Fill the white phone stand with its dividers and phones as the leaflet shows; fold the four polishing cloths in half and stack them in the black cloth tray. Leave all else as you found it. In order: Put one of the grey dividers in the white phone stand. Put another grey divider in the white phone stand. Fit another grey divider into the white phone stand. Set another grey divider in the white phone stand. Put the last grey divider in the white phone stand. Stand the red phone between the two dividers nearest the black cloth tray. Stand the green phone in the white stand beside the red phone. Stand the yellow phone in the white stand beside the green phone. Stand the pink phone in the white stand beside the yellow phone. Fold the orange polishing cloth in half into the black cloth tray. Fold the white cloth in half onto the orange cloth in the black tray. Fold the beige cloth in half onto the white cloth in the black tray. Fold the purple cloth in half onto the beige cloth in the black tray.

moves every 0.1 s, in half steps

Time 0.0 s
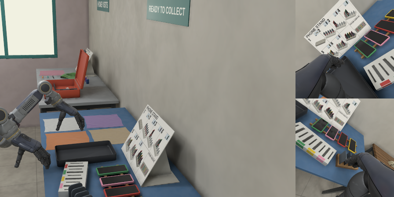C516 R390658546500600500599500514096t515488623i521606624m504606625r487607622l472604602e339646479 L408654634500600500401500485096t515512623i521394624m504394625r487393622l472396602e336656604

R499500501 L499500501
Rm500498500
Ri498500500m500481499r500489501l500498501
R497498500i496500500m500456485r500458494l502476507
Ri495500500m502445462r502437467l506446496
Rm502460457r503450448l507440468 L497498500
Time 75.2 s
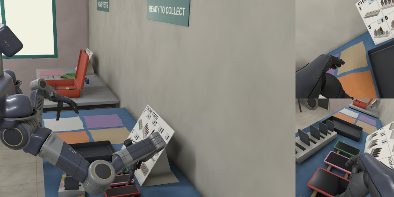C516 R483681569467594489470500595057t515497625i515596626m506544574r490540566l478539559e463640492 L394655685514598511421517441096t515512623i521394624m504394625r487393622l472396602e365672625

R497552500e491514502
R497548500
R497542500
R497538500
R500532500
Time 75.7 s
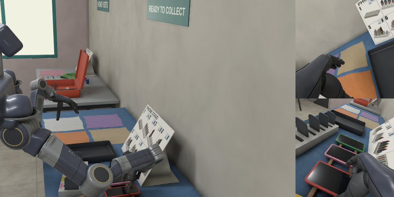C516 R483694570467594489470500595057t515497625i515596626m506544574r490540566l478539559e460644494 L394655685514598511421517441096t515512623i521394624m504394625r487393622l472396602e365672625

R499526499
R499520499
R499516499
R499510499
R499504499
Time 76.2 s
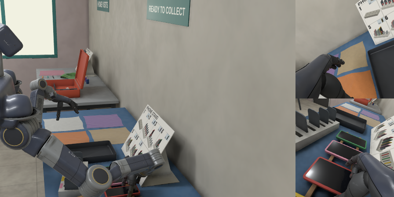C516 R483698570467594489470500595057t515497625i515596626m506544574r490540566l478539559e459646495 L394655685514598511421517441096t515512623i521394624m504394625r487393622l472396602e365672625

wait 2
Rt500504500i500496500
hold
Rt500504500
Rt500504500i500497500
Rt500504500i500497500
Rt500504500i500497500
Rt500504500i500497500
Rt500506500i500495500
Rt501520499i501481499m500500497r500500498l501501498
Rt502533496i503468496r500500497
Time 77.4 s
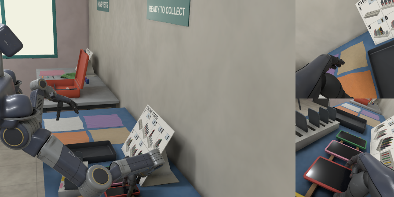C516 R483699570468594489470500595046t515505624i515589625m506544573r490540565l479539559e459646495 L394655685514598511421517441096t515512623i521394624m504394625r487393622l472396602e365672625

Rt502536495i503464495m500500497r500500497l501500497
Rt503538493i503462493m500500497r500500497l500500498
Rm500500497r500500497l500500498
Rt503538493m500500497r500500497l500500498
Rm500500497r500500497l501501498
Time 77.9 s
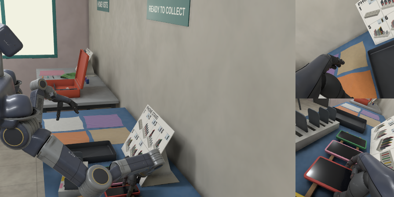C516 R483699570468594489470500595044t515507625i514588625m506544568r490540561l479540555e459646495 L394655685514598511421517441096t515512623i521394624m504394625r487393622l472396602e365672625

R499496499
R499492499m500500497r500501497l500501498
R500484500
R500476500
R497474500t502538493m500501498r500501499l500501498
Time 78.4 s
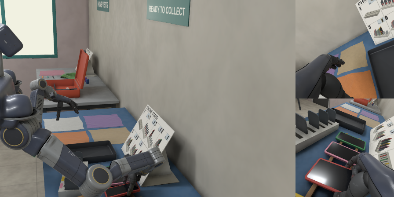C516 R483696570468594489470500595044t515507625i514588625m506544564r490541557l478541552e460646494 L394655685514598511421517441096t515512623i521394624m504394625r487393622l472396602e365672625

R497476500
R499482499
Rr499501499
hold
hold
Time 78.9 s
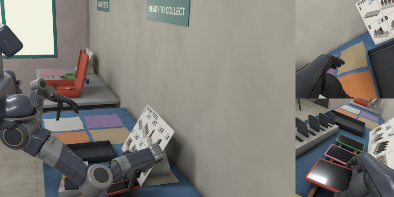C516 R483692570468594489470500595045t515507625i514588625m506545563r490542556l478542551e460645494 L394655685514598511421517441096t515512623i521394624m504394625r487393622l472396602e365672625

R499488499e504492496
R499476499e506488492
R494466497504498499500e503492489
R490462495507494496500e499496484
R486460494512490492500e498498480
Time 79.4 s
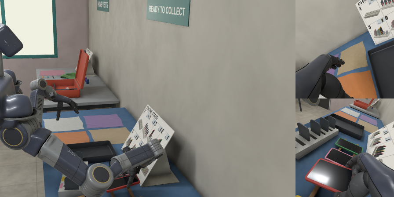C516 R482686569469595491468498595045t515507625i514588625m506545563r490542556l478542551e461643491 L394655685514598511421517441096t515512623i521394624m504394625r487393622l472396602e365672625

R482458492516486491500
R479456492517484489500
R478452490517484489500
R476452492519482488500
R475454493519482488500
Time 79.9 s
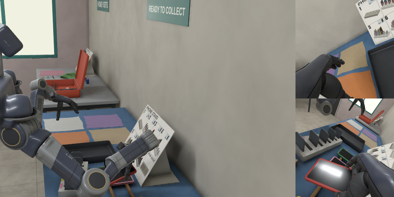C516 R477674568480598504453487587045t515507625i514588625m506545563r490542556l478542551e459644485 L394655685514598511421517441096t515512623i521394624m504394625r487393622l472396602e365672625

R475456496519482488500
R476460500522482488500e495502486
R473466506522482488500
R473468509519482488500
R471470513519482488500
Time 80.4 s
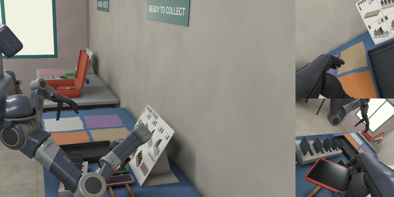C516 R471664569490598520437478575045t515507625i514588625m506545563r490542556l478542551e457646482 L394655685514598511421517441096t515512623i521394624m504394625r487393622l472396602e365672625

R468474516519482488500
R468480518519484488500
R468482521520484487500
R466484525520482487500
R466486528519482488500
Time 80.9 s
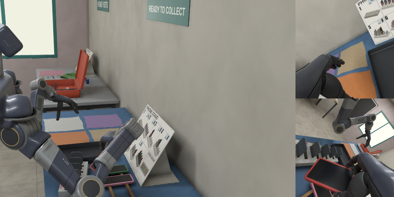C516 R463658576498593537423475559045t515507625i514588625m506545563r490542556l478542551e455649483 L394655685514598511421517441096t515512623i521394624m504394625r487393622l472396602e365672625

R466488531519482488500e497508511
R466490531520482487500e497508511
R465490530522482488500e494510514
R465490530520482490500e495512518
R466490531520482487500e498510518
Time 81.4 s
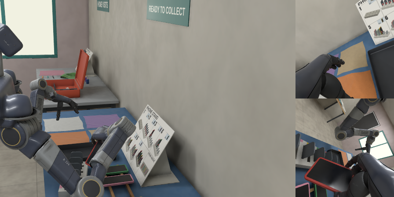C516 R454655585500584554412475539045t515507625i514588625m506545563r490542556l478542551e454652488 L394655685514598511421517441096t515512623i521394624m504394625r487393622l472396602e365672625

R466490531520482487500
R466490531520482487500
R467490530520484487500t501538493r500501500
R467490530520484487500
R466490531519482488500
